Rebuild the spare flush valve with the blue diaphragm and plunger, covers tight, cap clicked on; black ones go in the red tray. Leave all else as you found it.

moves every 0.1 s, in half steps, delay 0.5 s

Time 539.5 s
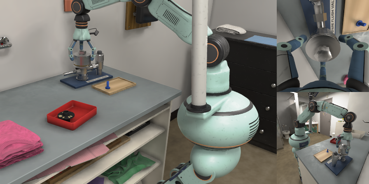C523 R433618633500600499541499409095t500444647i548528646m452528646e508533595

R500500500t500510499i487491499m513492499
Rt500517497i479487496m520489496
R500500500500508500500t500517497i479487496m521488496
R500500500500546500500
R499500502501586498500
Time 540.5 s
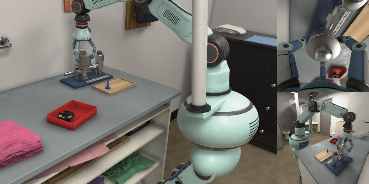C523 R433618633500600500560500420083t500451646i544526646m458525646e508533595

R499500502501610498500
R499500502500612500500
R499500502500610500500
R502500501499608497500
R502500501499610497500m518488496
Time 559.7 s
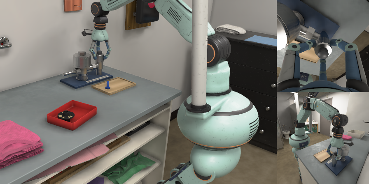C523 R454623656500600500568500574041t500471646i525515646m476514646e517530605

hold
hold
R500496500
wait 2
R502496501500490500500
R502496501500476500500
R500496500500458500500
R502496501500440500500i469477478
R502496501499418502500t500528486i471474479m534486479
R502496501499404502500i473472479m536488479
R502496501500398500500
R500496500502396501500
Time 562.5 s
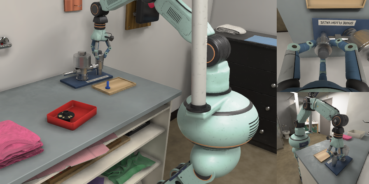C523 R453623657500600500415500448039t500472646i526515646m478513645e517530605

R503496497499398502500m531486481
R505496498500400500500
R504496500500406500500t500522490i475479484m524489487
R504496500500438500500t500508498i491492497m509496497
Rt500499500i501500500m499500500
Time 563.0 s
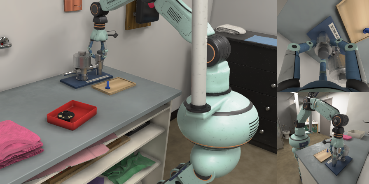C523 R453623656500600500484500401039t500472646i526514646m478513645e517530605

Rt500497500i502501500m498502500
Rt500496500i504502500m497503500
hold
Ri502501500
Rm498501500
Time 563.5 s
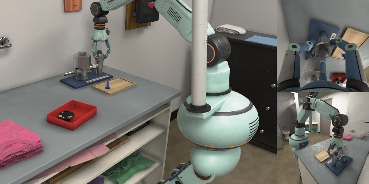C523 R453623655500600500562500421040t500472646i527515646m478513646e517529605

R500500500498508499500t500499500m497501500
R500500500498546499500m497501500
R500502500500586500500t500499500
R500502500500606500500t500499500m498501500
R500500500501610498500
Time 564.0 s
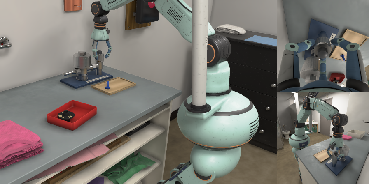C523 R453622656500600500563500422050t500467646i530517647m473516646e517529605

R500498500501610498500
R500500500500610500500
R500500500500610500500i500501500
R500500500501610498500
R500500500501610498500
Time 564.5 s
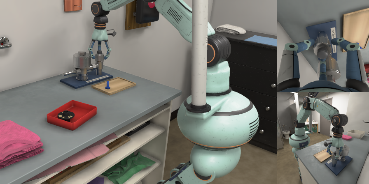C523 R453623656500600500493500400053t500465646i530517647m470517646e517529605

R500500500498610499500
R500500500498612499500
R500500500500612500500
R500500500501610498500
R500500500501610498500
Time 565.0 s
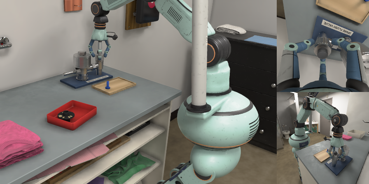C523 R453623656500600501411500454054t500465646i530518647m470518646e517529605

R500500500500612500500
R500500500500610500500
R500500500500608500500
R500500500500612500500
R500500500500610500500
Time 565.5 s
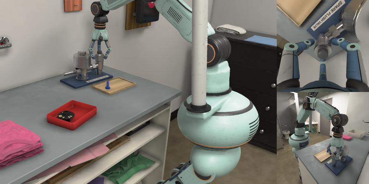C523 R453623656501600500415500553054t500465646i530518647m470518646e517530605

R502500501499610497500
R500500500499610497500
R499500502500612500500
R500500500500610500500
R502500501501610498500
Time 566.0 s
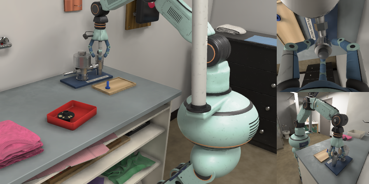C523 R453623656500600500502500600054t500465646i530518647m470518646e517529605

R500500500501610498500
R500500500501608498500
R500500500501610498500
R500500500500602500500t500506500i495497500m504497500
R500500500500572500500t500511500i490494500m510494500
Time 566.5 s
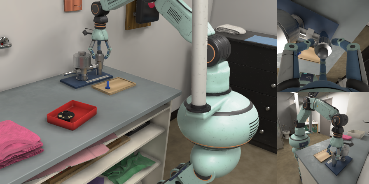C523 R454622656500600499582500558054t500465646i530518647m470518646e517530605

R500498500500534500500t500505500i496497500m504497500
R500500500500512500500t500506497i492495496m508496497
Rt500517492i478487488m520489489
Rt500528486i467481478m531482480
Rt500528486i466481478m531482480
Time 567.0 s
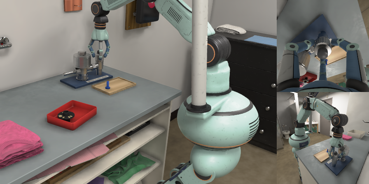C523 R454623656500600499594500465048t500469647i528516647m472516646e517530605

R502498501500494500500t500525488i469482481m528483483
R502496501500456500500t500521490i474483485m524486486
R502496501500414500500t500519492i477484488m522488489
R502498501500394500500t500517493i480485489m520489490
R502498501499390502500t500516493i481486490m519490491
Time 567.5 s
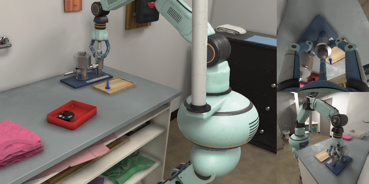C523 R453623656500600500590500457040t500472646i524515645m477514645e517530605

R502498501499390502500t500516494i482487491m518491492
R500498500501390503500t500515495i483488492m517492493
R500498500502390501500m516492493
R500498500500390500500i484489492m515492493
R500498500500390500500
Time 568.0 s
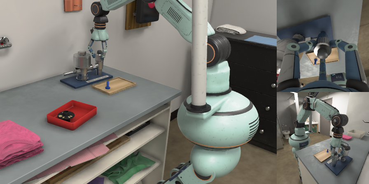C523 R454623656500600499596500529040t500471646i524514646m476513645e517530606

R500498500499390502500t500514495m514492494
R500498500499390502500
R500498500500390500500i484488492
R500498500500390500500
R500498500499390502500
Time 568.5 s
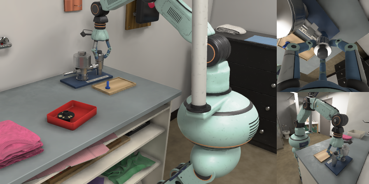C523 R454623656501600500524500597041t500471646i525514646m476513645e517530605

R500498500499388502500
R500498500500390500500
R501498498500390500500
R501498498500390500500
R502498501499390502500
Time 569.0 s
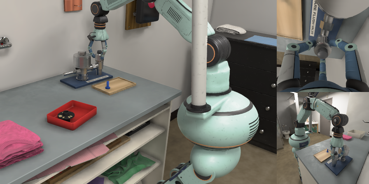C523 R453623656500600500437500578041t500471646i525514646m476513645e517530605

R502498501499390502500
R502498501500390500500
R501498498500390500500
R503498499500390500500
R502498501499390502500
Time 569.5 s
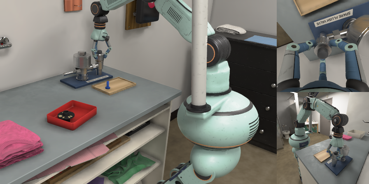C523 R453622656500600500403500476041t500471646i525514646m476514645e517530605

R502498501499390502500
R502498501500392500500
R502498501500390500500
R502498501500394500500t500510497i489490495m511494496
R502498501499428502500t500504499i496497499m504498499
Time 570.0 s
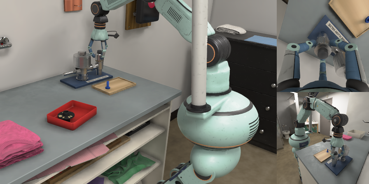C523 R453622656500600500472500404041t500471646i525515646m476514645e517529605

R502498501500474500500t500499500i501501500m499501500
R500500500500534500500t500497500i503502500m497502500
R500500500500584500500t500497500
R500500500501606498500i502501500
R500500500501610498500
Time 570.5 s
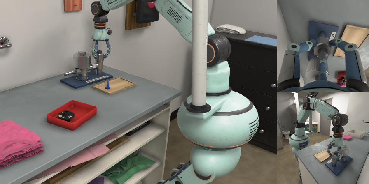C523 R453622656500600499558500419042t500471646i525515646m475514646e517529605

R500500500500610500500t500499500i502500500m498501500
R500500500500612500500t500499500
R500500500499610497500t500499500i502501500
R500500500499610497500t500499500m499501501
R500500500500610500500m499501501
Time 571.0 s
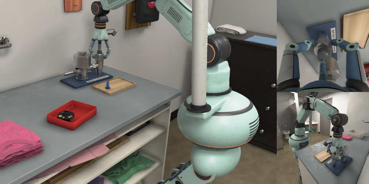C523 R454622656500600500504500400049t500467646i528517646m473516646e517529605

R500500500500610500500t500499500
R500500500501610498500
R500500500501610498500
R498500499500610500500
R500500500500610500500
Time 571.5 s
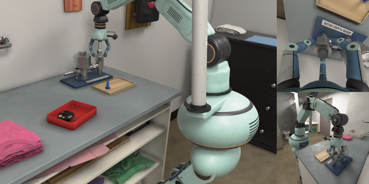C523 R454622656500600500411500455053t500466646i530518646m470517646e517529605

R500500500500610500500
R500500500500610500500
R500500500498610499500
R500500500498610499500
R500500500501612498500
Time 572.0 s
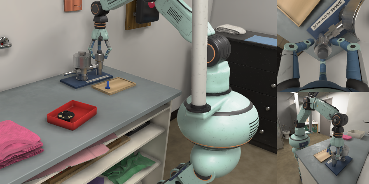C523 R454622656500600501416500554054t500465646i530518646m470517647e517529605

R500500500501610498500
R500500500500610500500
R500500500500610500500
R500500500501610498500
R500500500501608498500
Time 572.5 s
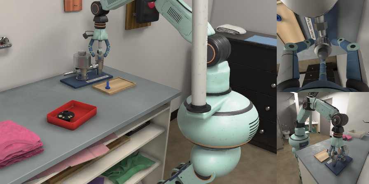C523 R454622656500600500503500600054t500465646i530518646m470518647e517530605

R500500500500608500500
R500500500500612500500
R500500500501612498500
R500500500501602498500t500505500i496497500m505497500
R500500500500570500500t500511500i490494500m510494500
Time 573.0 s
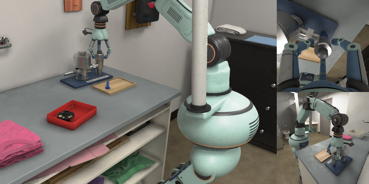C523 R453622656500600500581500558054t500465646i530518646m470518647e517530605

R500500500500536500500t500503500i498499500m502499499
R500500500500512500500t500504499i495497499m506496498
Rt500509496i488493495m513492494
Rt500515494i481490491m519488491
hold
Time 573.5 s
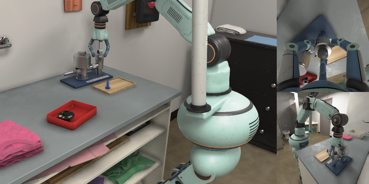C523 R453622656500600500592500461045t500470647i527515646m474515647e517529605

R500498500500492500500i483491492
R500498500500454500500
R502498501500414500500m518490492
R502498501500394500500
R500498500499390502500
R500498500499390502500
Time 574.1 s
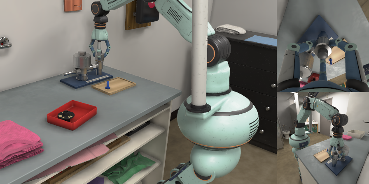C523 R453622656500600500590500457041t500471646i525514646m476514646e517529605

R502498501499388502500
R502498501500392500500
R500498500500390500500
R500498500499390502500
R502498501499390502500
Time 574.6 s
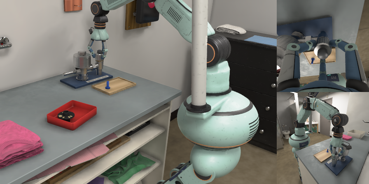C523 R454622656500600499592500539041t500471646i524514646m475514646e517530605

R502498501499390502500
R500498500499388502500
R500498500499390502500
R500498500502390501500
R500498500502390501500
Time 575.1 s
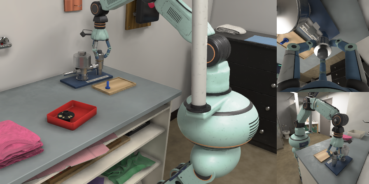C523 R453622656500600500514500599041t500471646i525514646m475514646e517530605

R500498500499390502500
R499498502497388501500
R500498500500388500500
R500498500500390500500
R500498500499392502500
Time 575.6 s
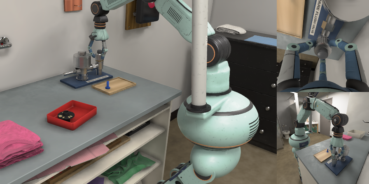C523 R453622656500600501422500563041t500471646i525514646m476514646e517529605

R500498500499390502500
R500498500499388502500
R500498500500390500500
R500498500500390500500
R500498500500388500500
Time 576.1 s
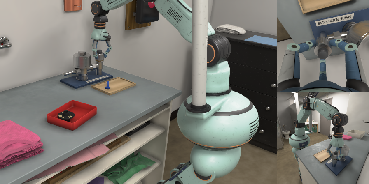C523 R453622656500600500406500466041t500471646i525514646m476514646e517529605

R500498500499390502500
R501498498499390502500
R501498498500396500500t500510497i487492495m513492495
R500498500500426500500t500504499i496497499m505497499
Rt500499500i501501500m499501500
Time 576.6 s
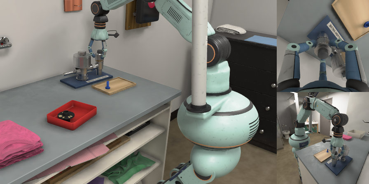C523 R453622656500600500471500404041t500471646i525514646m476514646e517529605

R500500500500530500500t500497500i502502500m498502500
R500500500500578500500t500497500i503502500m497502500
R500500500500600500500
R500500500501602498500t500498500m498501500
R500500500501604498500t500498500i501501500m498501500
